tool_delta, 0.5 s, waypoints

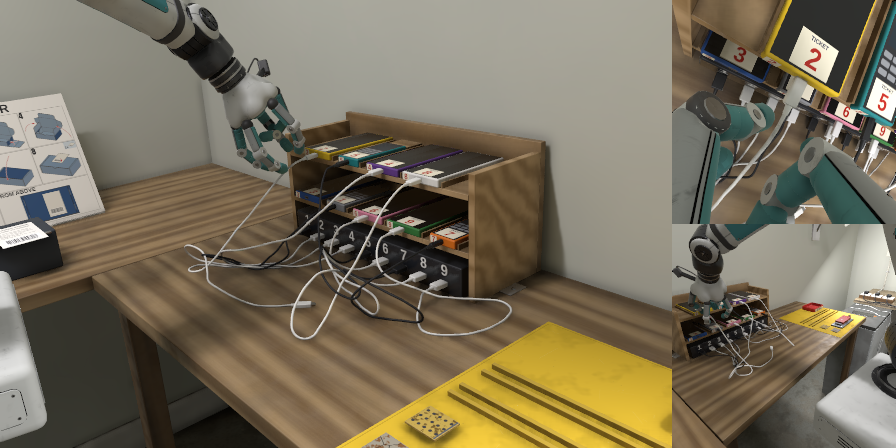R -101 265 1124, 52 83 19, 26 5 -96, 47, tips 0 -25 147, -20 7 93, 12 17 147, -29 40 147, -46 -15 147. Base. Camera 459, -2 34 94, 100 7 0

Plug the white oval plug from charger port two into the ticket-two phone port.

R506496523512498490501t500500500i500500500m499499500r500500500l500500500
